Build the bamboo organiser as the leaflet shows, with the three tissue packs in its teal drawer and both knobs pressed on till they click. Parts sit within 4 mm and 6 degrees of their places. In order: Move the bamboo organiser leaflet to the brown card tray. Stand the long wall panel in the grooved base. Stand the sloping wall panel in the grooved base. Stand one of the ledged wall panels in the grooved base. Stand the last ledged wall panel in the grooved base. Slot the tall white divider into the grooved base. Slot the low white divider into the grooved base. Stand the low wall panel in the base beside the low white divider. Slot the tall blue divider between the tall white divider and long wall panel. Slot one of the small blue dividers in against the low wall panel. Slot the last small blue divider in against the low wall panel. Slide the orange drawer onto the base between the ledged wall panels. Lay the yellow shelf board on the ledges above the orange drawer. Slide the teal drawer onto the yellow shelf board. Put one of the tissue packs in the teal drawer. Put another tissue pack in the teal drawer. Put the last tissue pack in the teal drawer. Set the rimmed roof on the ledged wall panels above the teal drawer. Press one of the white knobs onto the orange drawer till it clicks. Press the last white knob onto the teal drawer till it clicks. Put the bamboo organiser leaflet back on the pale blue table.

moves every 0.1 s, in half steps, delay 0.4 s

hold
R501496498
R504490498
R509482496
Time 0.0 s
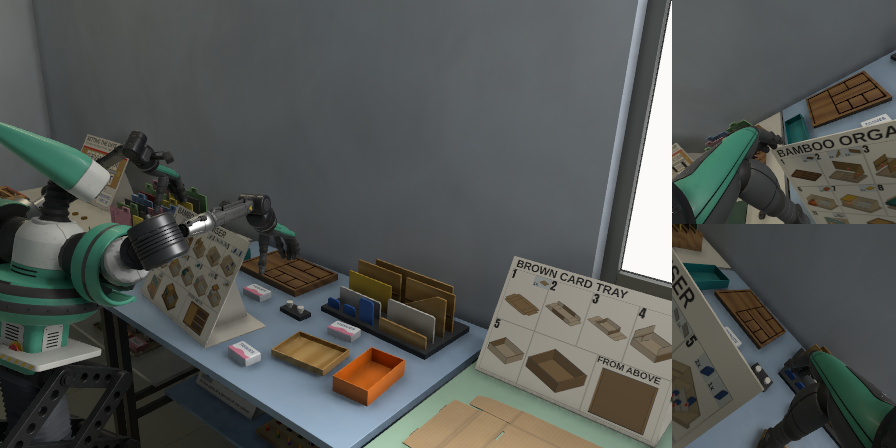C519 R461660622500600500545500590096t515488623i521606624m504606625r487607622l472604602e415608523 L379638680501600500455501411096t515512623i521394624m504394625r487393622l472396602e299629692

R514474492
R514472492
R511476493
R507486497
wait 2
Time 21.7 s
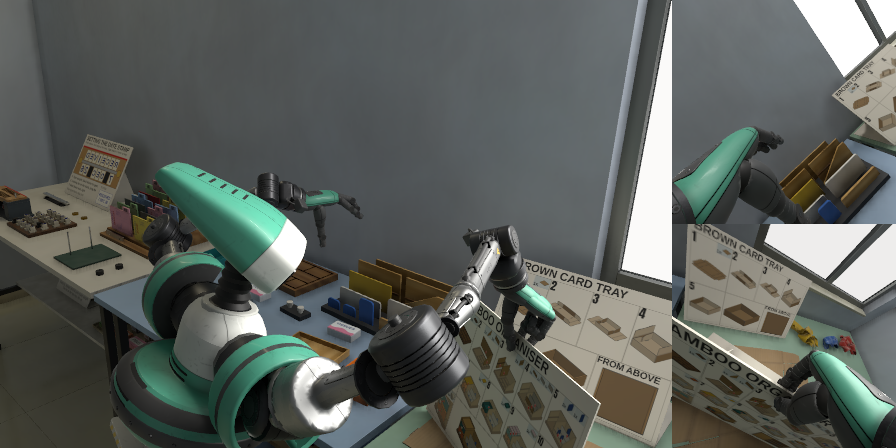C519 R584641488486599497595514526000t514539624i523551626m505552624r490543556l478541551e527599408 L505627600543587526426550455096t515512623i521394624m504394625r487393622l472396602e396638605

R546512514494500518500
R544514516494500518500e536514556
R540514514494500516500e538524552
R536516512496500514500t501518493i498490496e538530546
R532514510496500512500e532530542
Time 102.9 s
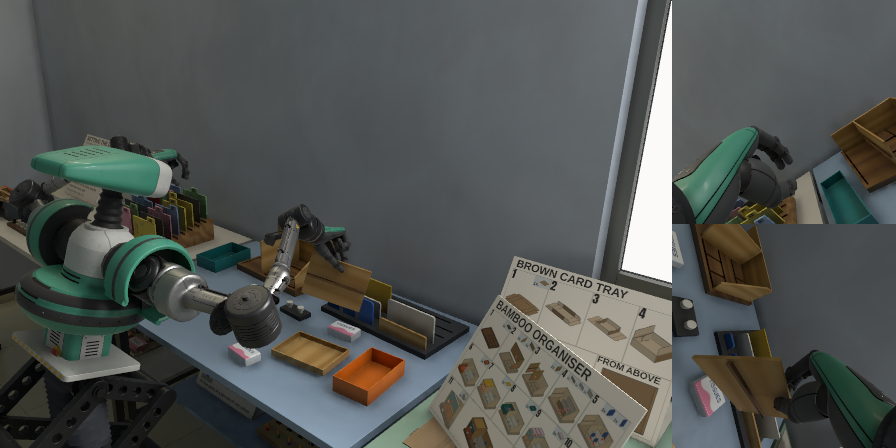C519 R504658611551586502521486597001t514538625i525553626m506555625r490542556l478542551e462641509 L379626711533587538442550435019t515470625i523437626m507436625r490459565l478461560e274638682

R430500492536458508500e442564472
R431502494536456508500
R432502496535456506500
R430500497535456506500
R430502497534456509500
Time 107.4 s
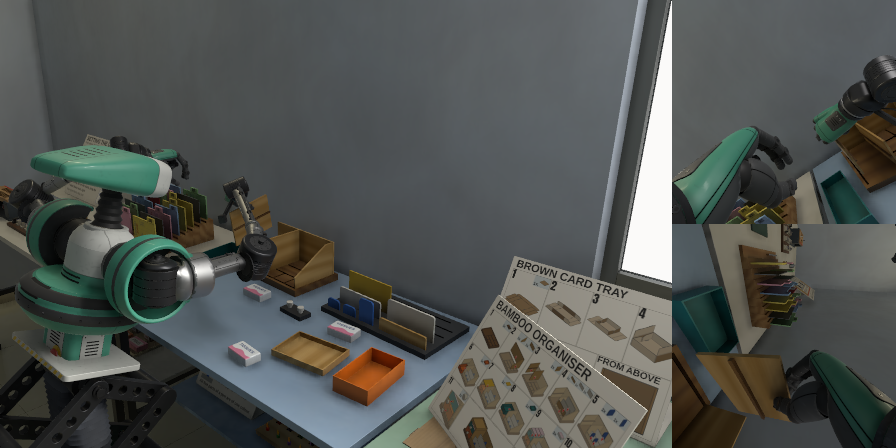C519 R429658730549558565423494564001t515538625i524554627m505555625r490543555l478542551e450652608 L379627711533587538442550435019t515470625i523437626m507436625r490459565l478461560e274638682

hold
R499502498
hold
hold
R500498500
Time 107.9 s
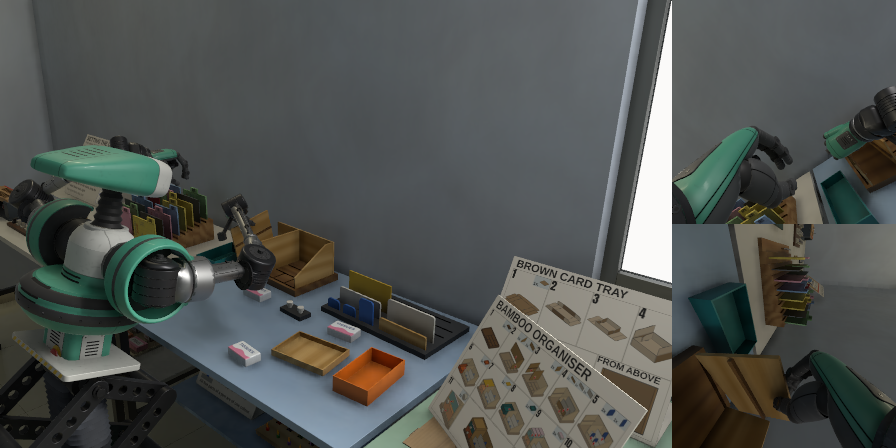C519 R430671731552557563425496566001t515538625i524554627m506555625r490543555l478542551e449658608 L379626711533587538442550435019t515470625i523437626m507436625r490459565l478461560e274638682

hold
Rt502517495i498491497
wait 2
R501500502
R505502504501502502500
R507504508
R510504510499502503500
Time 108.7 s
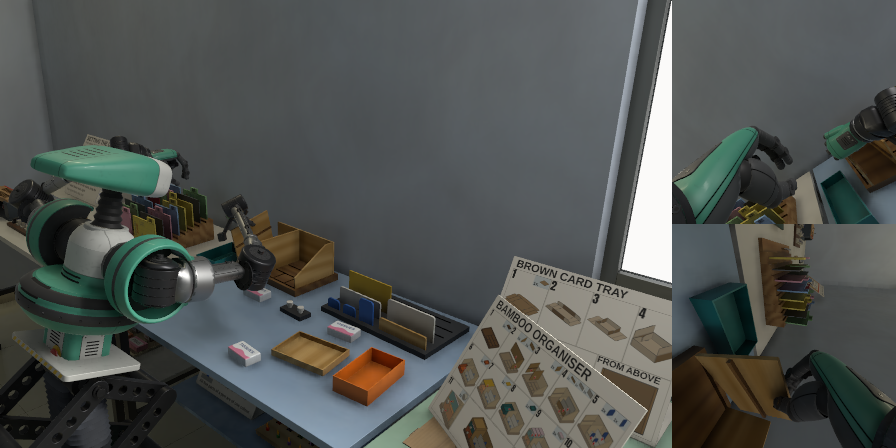C519 R430671731552557563425496566001t514538625i524554627m506555625r490543555l478542551e449659608 L379627711533587538442550435019t515470625i523437626m507436625r490459565l478461560e274638682

R510504510500502504500
R510504510502504504500
R508506511
R509506513501502502500
R507504510499502503500
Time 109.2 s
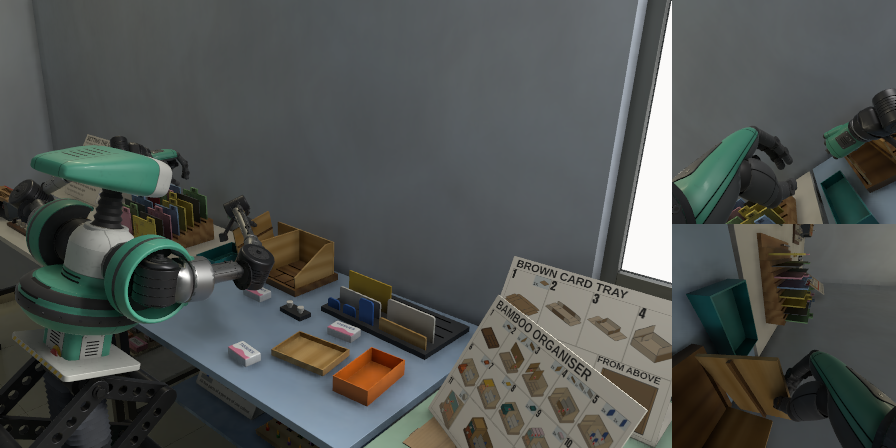C519 R431672733552558563425495566001t514538626i524554627m506555625r490543555l478542551e448659609 L379627711533587538442550435019t515470625i523437626m507436625r490459565l478461560e274638682

R507502505
hold
hold
R500498500
hold
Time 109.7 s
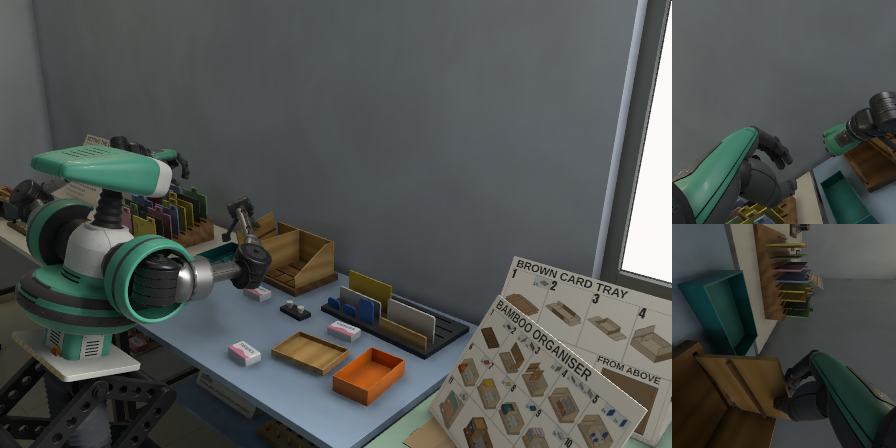C519 R433674736552559561427493568001t514538626i524554627m506555625r490543555l478542551e446659610 L379627711533587538442550435019t515470625i523437626m507436625r490459565l478461560e274638682

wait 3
R497498499501502502500
R497500499500504500500
R498500501500504500500
R498500501502504499500
R498498501502504499500
Rt502517494m500494497
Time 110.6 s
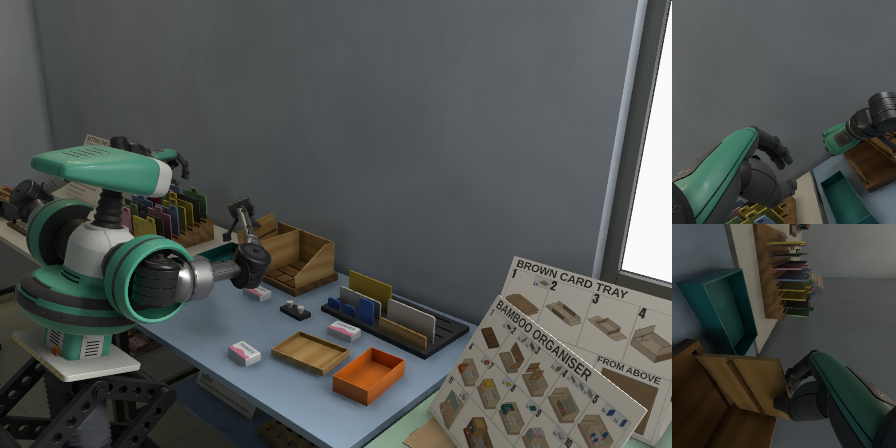C519 R434674736552560561428493569001t514538626i524554627m506555625r490543555l478542551e446659610 L379627711533587538442550435019t515470625i523437626m507436625r490459565l478461560e274638682

hold
hold
hold
hold
hold
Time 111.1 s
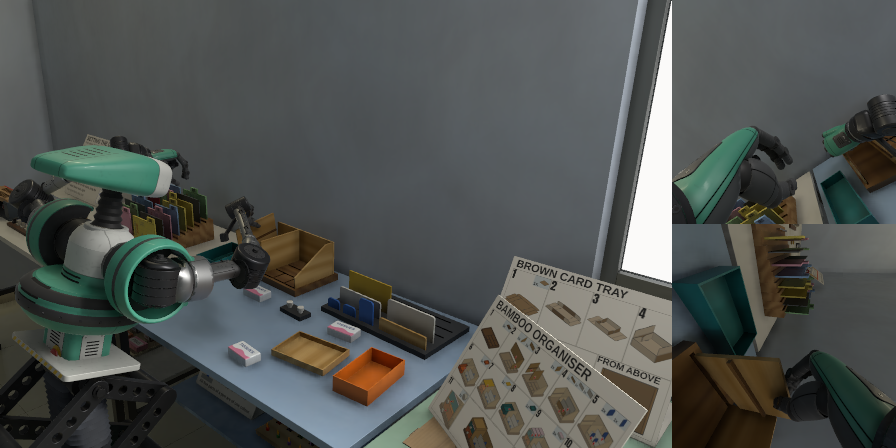C519 R433674736554559560430492571001t514538625i524554627m506555625r490543555l478542551e445659611 L379627711533587538442550435019t515470625i523437626m507436625r490459565l478461560e274638682

hold
R501500497
R501500497501502502500
R501502497
hold
R501502497
R500504500
R500506500
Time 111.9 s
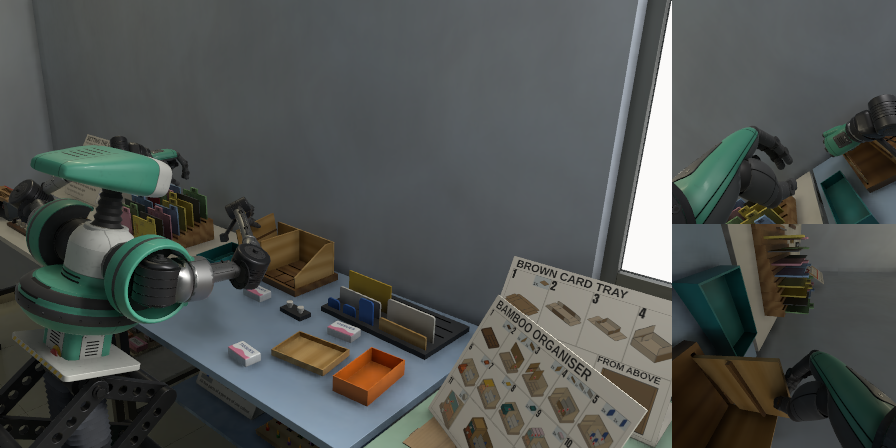C519 R434674736554559560431492571001t514539625i524554627m506556625r490543555l478542551e445659611 L379627711533587538442550435019t515470625i523437626m507436625r490459565l478461560e274638682

R500506500498500501500
R503506501496502505500
R505508504492500507500
R499498498501500497500
R497496495504500495500
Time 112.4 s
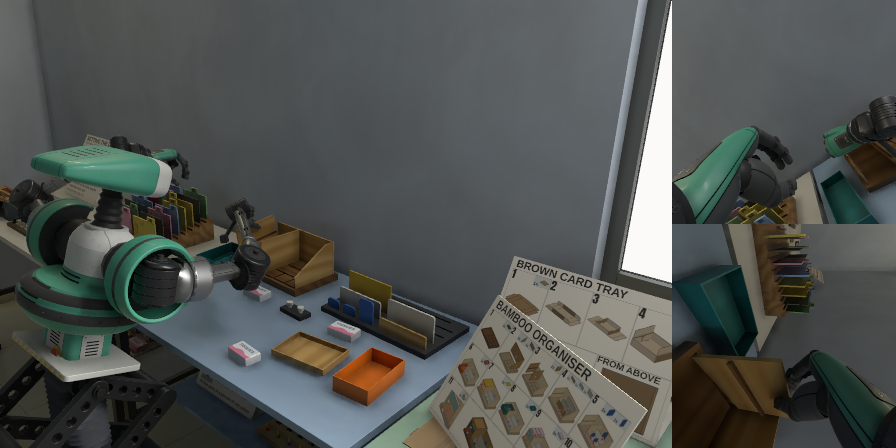C519 R434675736554559560431492571001t514539625i524554627m506556625r490543555l478542551e445660611 L379626711533587538442550435019t515470625i523437626m507436625r490459565l478461560e274638682

hold
hold
hold
hold
R498496501502498499500
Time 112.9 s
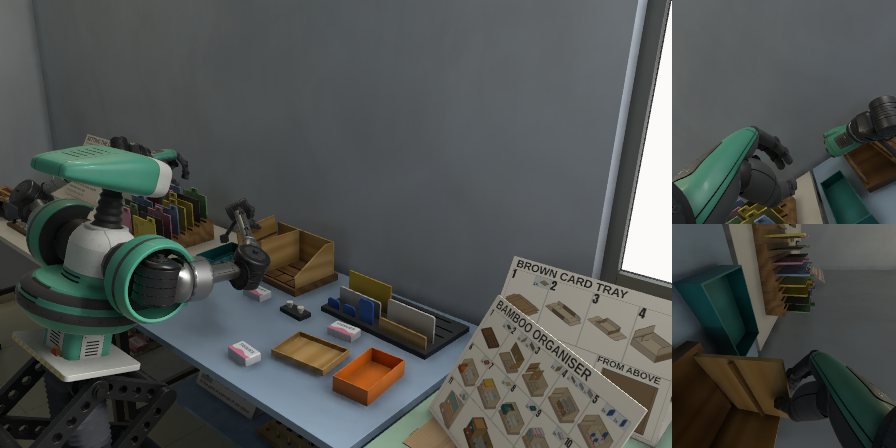C519 R434675736554560559431492572001t514539625i524554627m506556625r490543555l478542551e445660611 L379627711533587538442550435019t515470625i523437626m507436625r490459565l478461560e274638682

R497494499504498498500
R497492499505500497500
R497494499507500496500
hold
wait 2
R500498500
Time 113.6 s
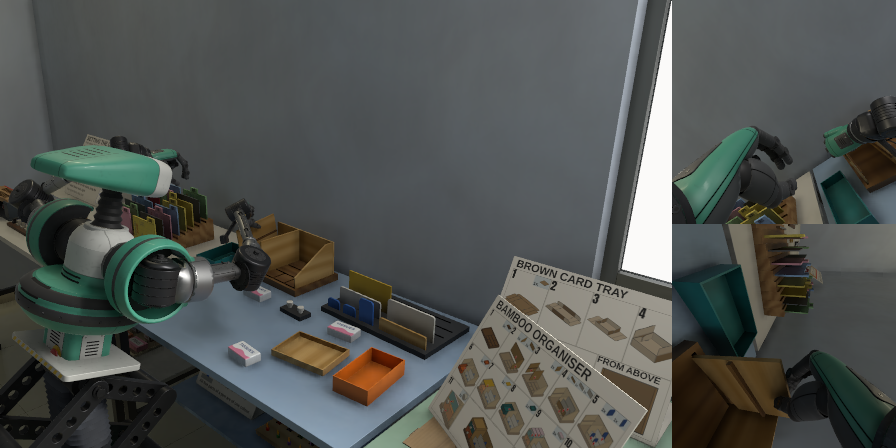C519 R434674736555558561430491571001t514539625i524554627m506556625r490543555l478542551e446660610 L379627711533587538442550435019t515470625i523437626m507436625r490459565l478461560e274638682

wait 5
R501498497
hold
hold
Rt504517494m499492497
hold
hold
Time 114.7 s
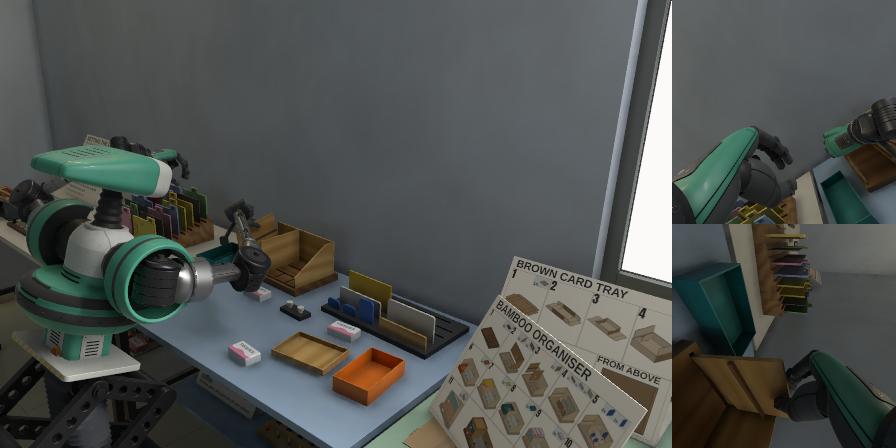C519 R434674736555556562430490571001t514539625i524554627m506556625r490543555l478542551e446661610 L379627711533587538442550435019t515470625i523437626m507436625r490459565l478461560e274638682

hold
hold
R500498500501502502500
hold
hold
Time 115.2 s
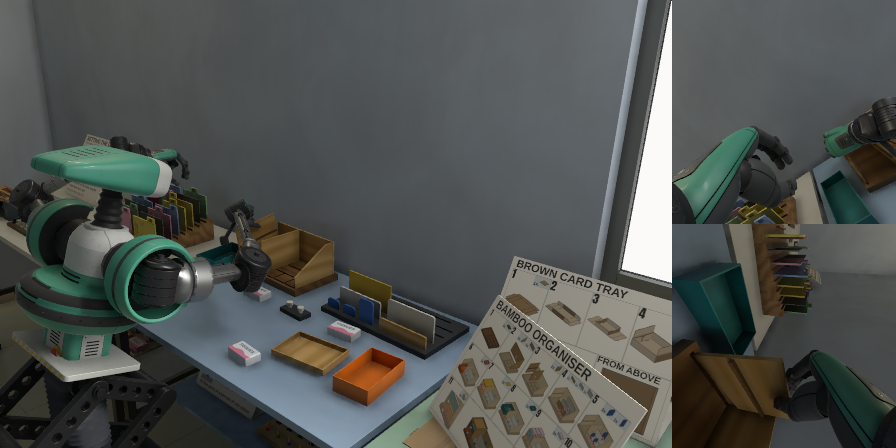C519 R434674736555556562430490571001t514539625i524554627m506555626r490543555l478542551e446661610 L379627711533587538442550435019t515470625i523437626m507436625r490459565l478461560e274638682

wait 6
R500498500499498498500
R498498501
R498498501498498496500
R498498501498498496500
R498498501499498498500
